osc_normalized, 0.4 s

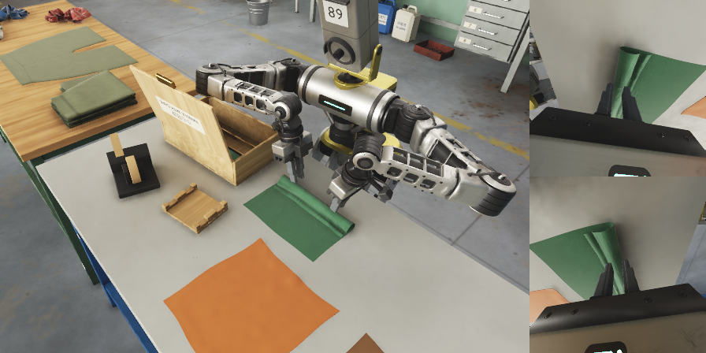R 324 32 55, 3 25 -97, -99 12 0, 17. L 342 185 54, -3 -24 -97, 99 -12 0, 17. Base. Camera 1009 524 780, -56 -51 -66, -67 74 0

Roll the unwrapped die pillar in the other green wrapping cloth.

[-0.017, 0.011, -0.011, 0.008, 0.007, 0.001, 0.70, -0.019, -0.002, -0.009, -0.010, 0.000, 0.001, 0.69, 0.000, 0.000, 0.000]
